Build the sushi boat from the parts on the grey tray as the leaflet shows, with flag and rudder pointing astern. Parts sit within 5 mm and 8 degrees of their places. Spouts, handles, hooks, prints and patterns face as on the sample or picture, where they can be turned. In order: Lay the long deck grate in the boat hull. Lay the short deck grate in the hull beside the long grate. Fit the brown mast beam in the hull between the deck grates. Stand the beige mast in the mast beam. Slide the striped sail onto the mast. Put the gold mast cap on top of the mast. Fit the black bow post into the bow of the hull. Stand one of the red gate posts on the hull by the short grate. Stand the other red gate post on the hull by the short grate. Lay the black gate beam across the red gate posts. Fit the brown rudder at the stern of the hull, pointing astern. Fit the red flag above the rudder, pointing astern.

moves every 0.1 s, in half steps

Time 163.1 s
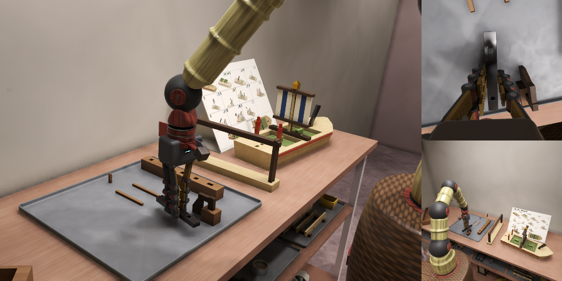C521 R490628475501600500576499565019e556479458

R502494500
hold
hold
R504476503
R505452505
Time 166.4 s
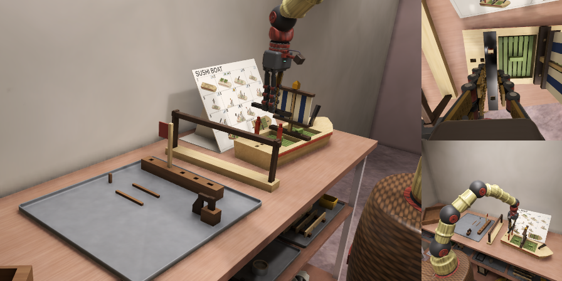C521 R558594587500600499568501573019e598471506

R500520498
R501516496
hold
hold
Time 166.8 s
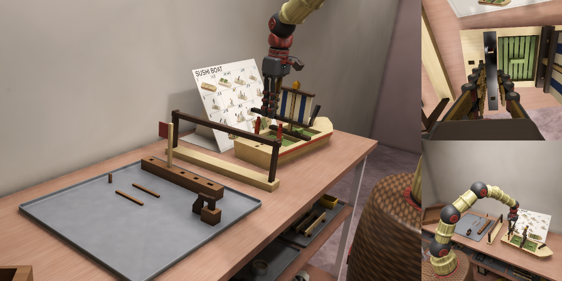C521 R558598587500600499568500573019e597473507

hold
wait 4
R499496494
hold
hold
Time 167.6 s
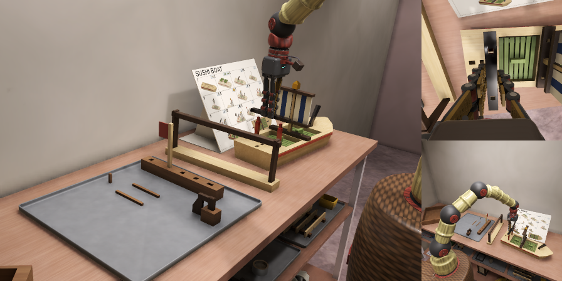C521 R558598587500600499568500573019e597473506

hold
R503502496
R503508496
R503508496
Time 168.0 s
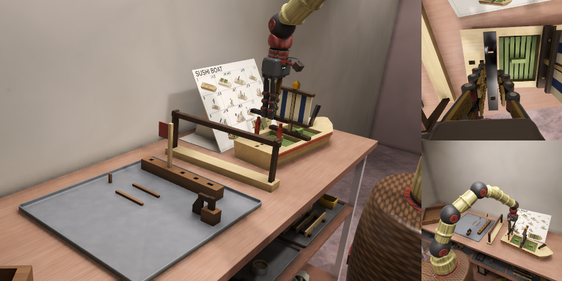C521 R558599586500600499568500573019e597473507

R502504498
R502502498
R501504496
R501504496
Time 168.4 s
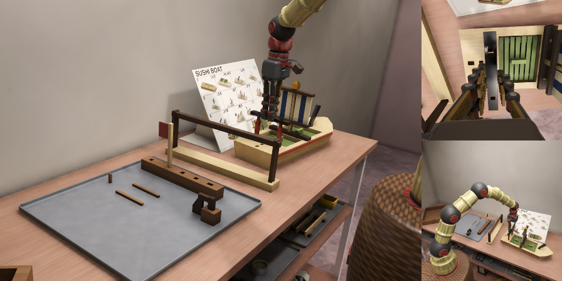C521 R558601587500600499568500573019e597474507

R501506496
hold
hold
hold
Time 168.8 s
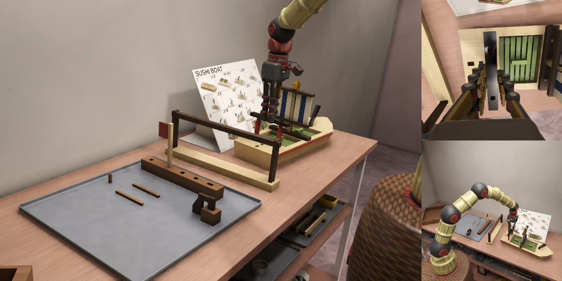C521 R558602586500600499568500573019e597474508

hold
R500504498
R500510498
R501514496
R503512496
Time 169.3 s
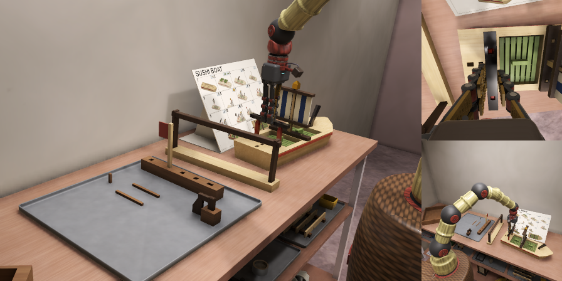C521 R558603586500600499568500573019e596475508

hold
R501502496
hold
hold
R501498496500500500515
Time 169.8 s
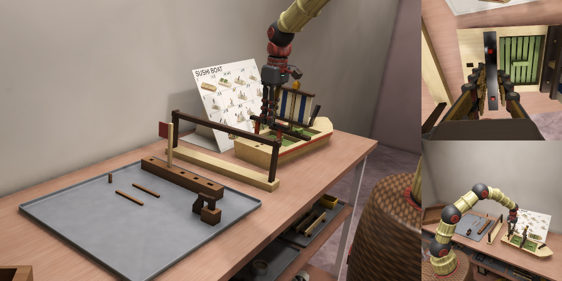C521 R558605586500600499568500573019e596476509

hold
hold
hold
hold
hold
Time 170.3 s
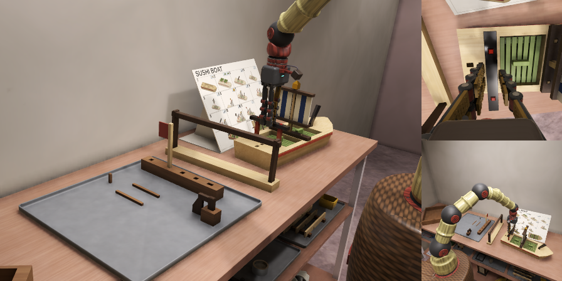C521 R558605586501600499568500573029e596476509

R502494498
hold
hold
hold
R500476498
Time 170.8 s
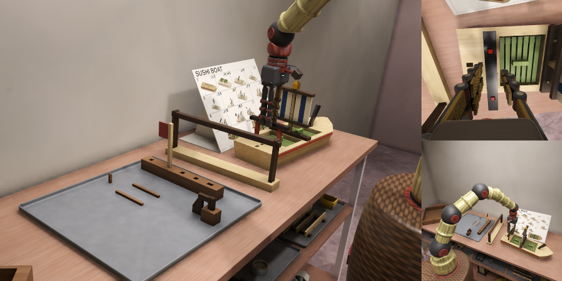C521 R558605586500600499568500573034e596476509

R501456496
R496434487
R490430470
R478432448
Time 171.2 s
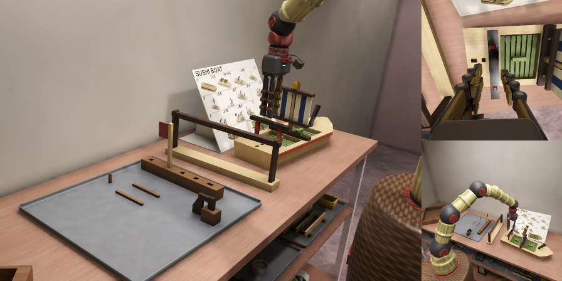C521 R557595584500600499568500573034e598470504

R467446424500498500500
R458464403
R455476394500498500500
R454490390500498500500
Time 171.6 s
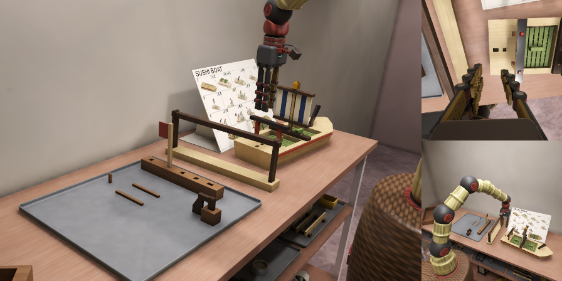C521 R549587567500600500567500574034e597462491

R454498390500496500497
R452506390498496500500
R452508392498496500500
R452512390
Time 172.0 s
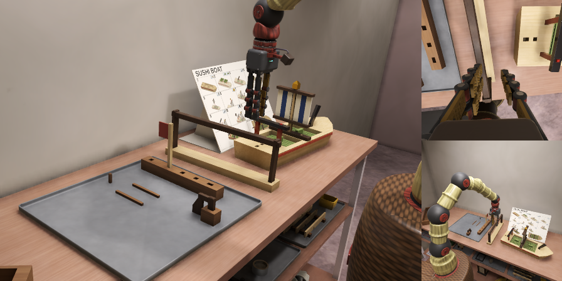C521 R540588545501600500565499576033e595458480

R452514390500496502500
R454516390
R454518392498496502500
R454520392
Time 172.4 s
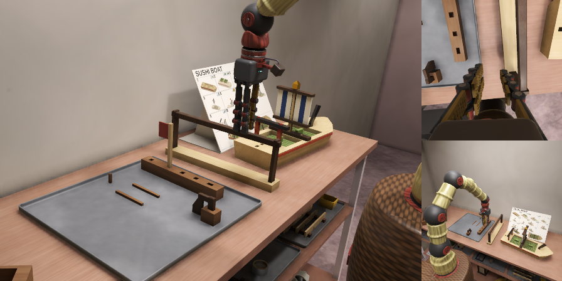C521 R530591524501600501564499577031e593456471

R453524394498498500497
R453526394498498500500
R453528394498496502500
R455530394
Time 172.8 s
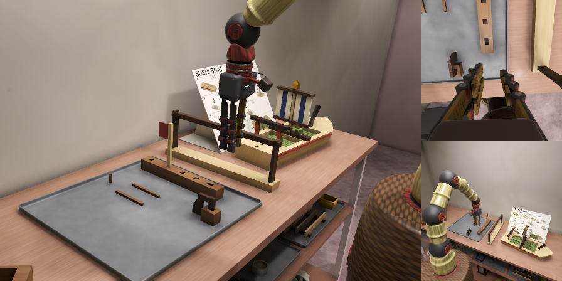C521 R521597502502600501562498578030e587457463

R457534398500496502500
R461542407
R466546418
R474544442
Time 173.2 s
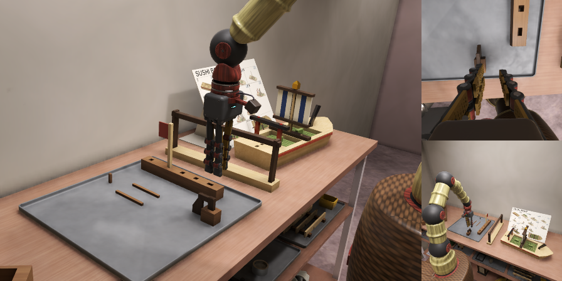C521 R512605483502600502561498579028e580460457

R485538463
R494528483
R499518494498500502500
R500508498
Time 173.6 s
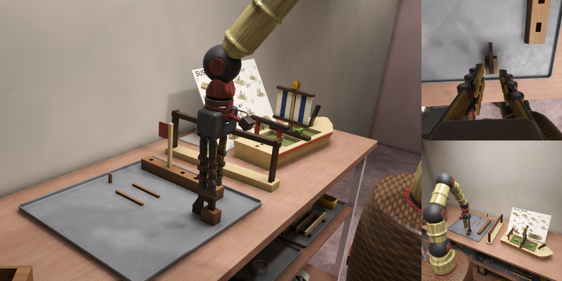C521 R510612478501600501561498579028e575463457

hold
hold
hold
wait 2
R504498503
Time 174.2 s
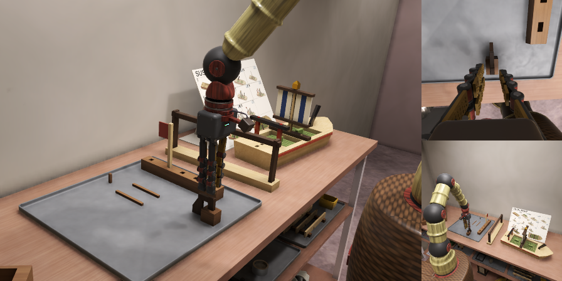C521 R510613478501600501561499579028e575464457

R503498505
hold
R504496503
hold
hold
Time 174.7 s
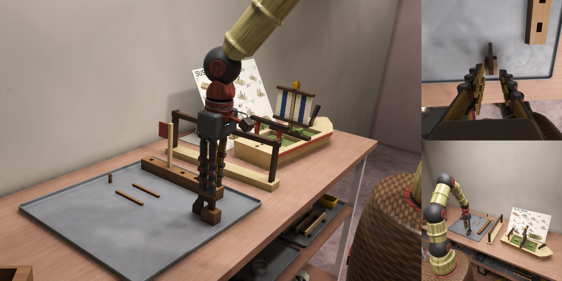C521 R510613479501600501561499579028e575464457

R502510500
R502524500500500502500
R502536500
R504538501
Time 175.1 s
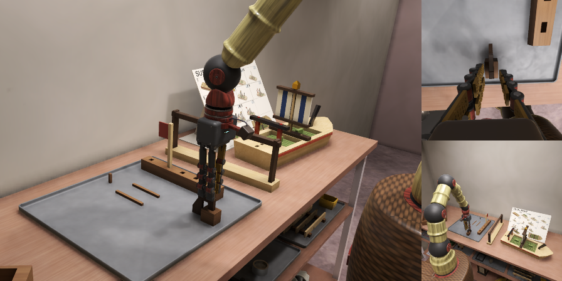C521 R510617478500600500561499579028e573466458

R504534501
R504524501
R502516500
R504512501
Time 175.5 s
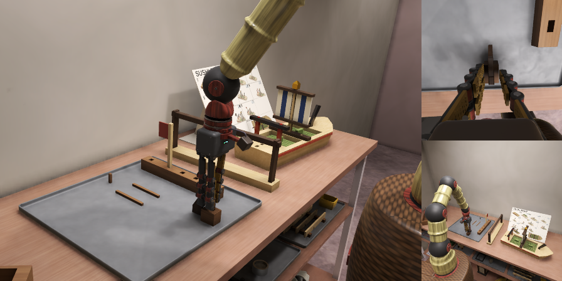C521 R510624478500600500561499579028e569469459

hold
R502500500
hold
R502496500500500500472
hold
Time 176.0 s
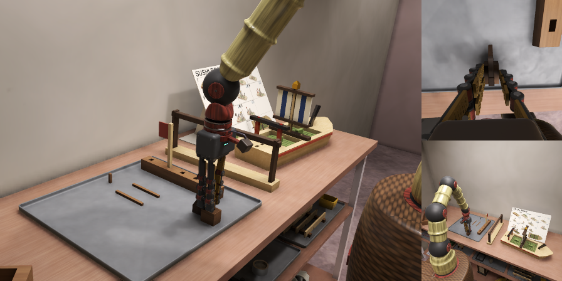C521 R510624478500600500561499579028e569470459

hold
hold
hold
hold
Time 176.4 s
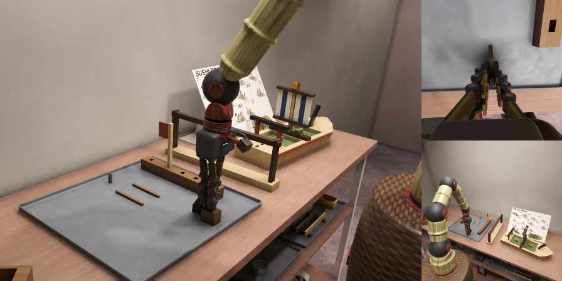C521 R510624478500600500561499579010e569470459

hold
hold
hold
hold
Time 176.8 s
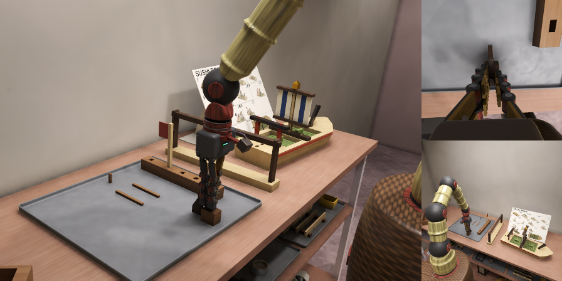C521 R510624478500600500561499579009e569470459

hold
hold
hold
hold
R504480501
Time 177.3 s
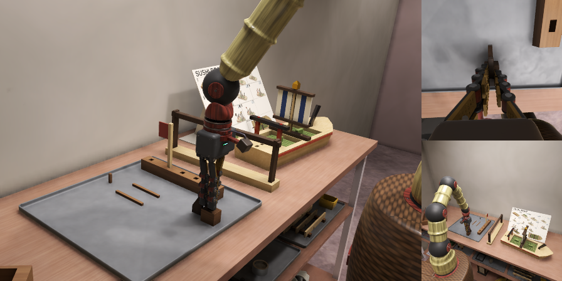C521 R510624478500600500561499579008e569470459

R504464501
R504450501
R504452501
R502460500
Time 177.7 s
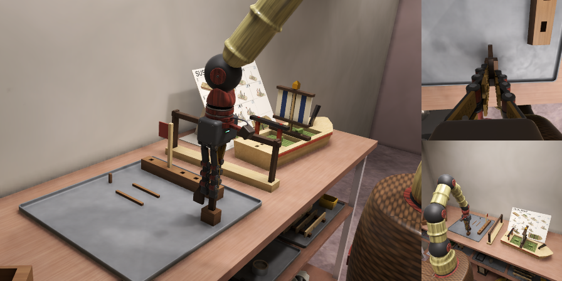C521 R510616478500600500561500579008e573466458

R502472502
R502486500
R502492500
R502496500
hold
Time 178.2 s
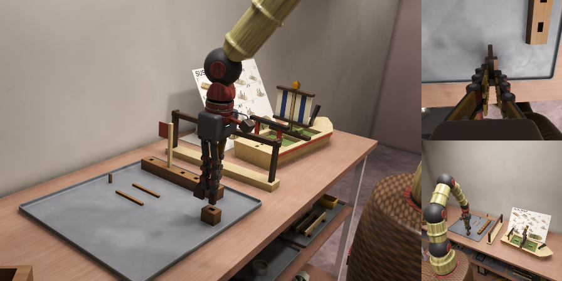C521 R510613478501600500561499579008e575464457

hold
R505480507
R509460518
R518438541500494502500
R529432565500488500500
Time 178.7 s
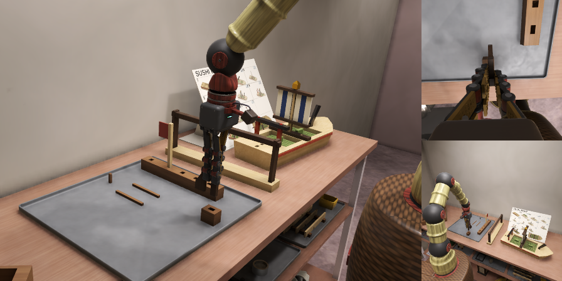C521 R511607482500600500560500580008e579461457

R534436582500476500500
R537446587500468498500
R536454586502462498500
R534458584502460498500
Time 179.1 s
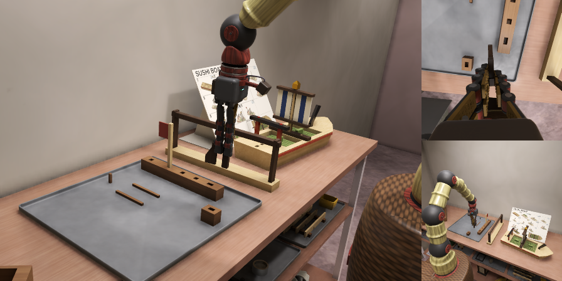C521 R518596499499600500543500590008e588456462

R536464582502460498500
R536464584502460500500
R536466584502460500500
R536466584502460500500
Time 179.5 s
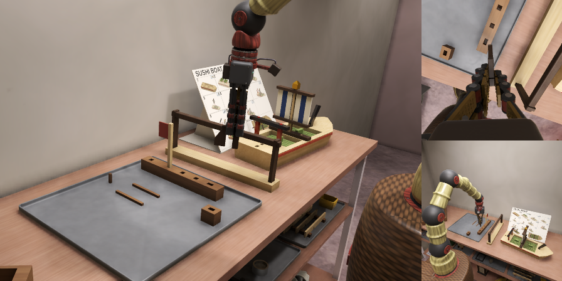C521 R524589515499600500516500599008e592455467

R536468584502460498500
R536470586502460500500
R536474586502460500500
R536476584502460500500
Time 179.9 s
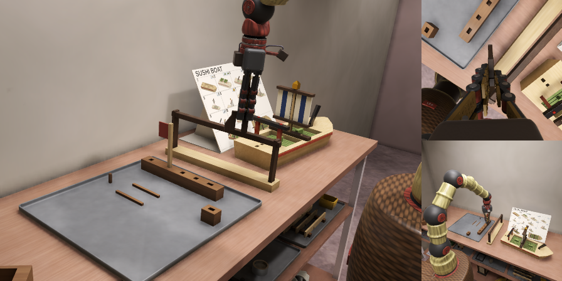C521 R531584532498600500488500599008e595455473

R536478586502460498500
R536482586502460498500
R536488586502460500500
R536494584502460500500
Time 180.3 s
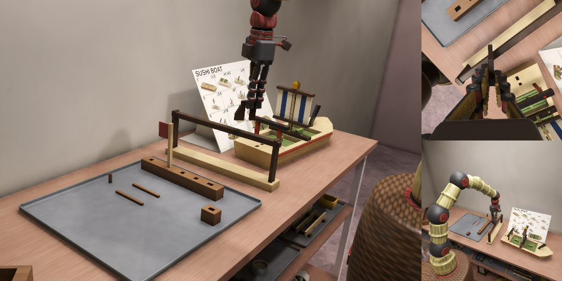C521 R538581550499600499461500592008e596457481

R536504584502460500500
R536518582502460500500
R533538578502462500500
R528554569502464500500
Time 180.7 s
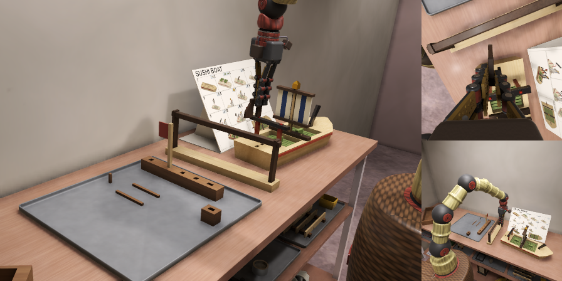C521 R545584567498600499438500578008e596462491

R522572552502472500500
R515582535502482500500
R509578518
R503562505502498500500
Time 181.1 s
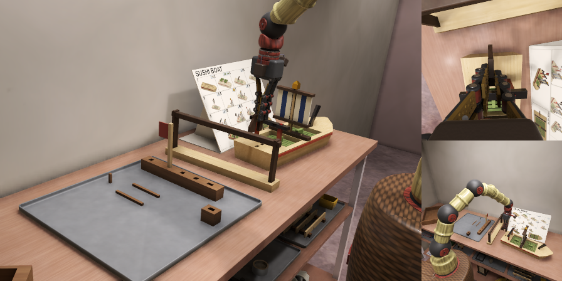C521 R548600576498600498427500569008e594471502

R500542498
R501530496
R501520496
R501514496
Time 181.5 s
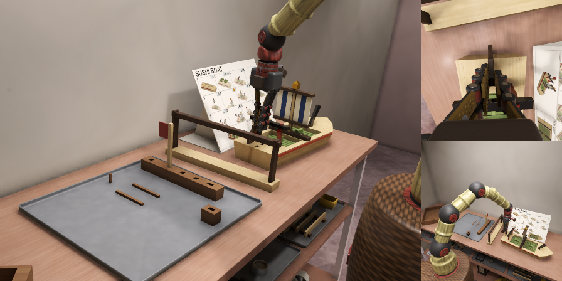C521 R548608576498600499427499569008e592475504

hold
R501500496
hold
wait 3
R499496496
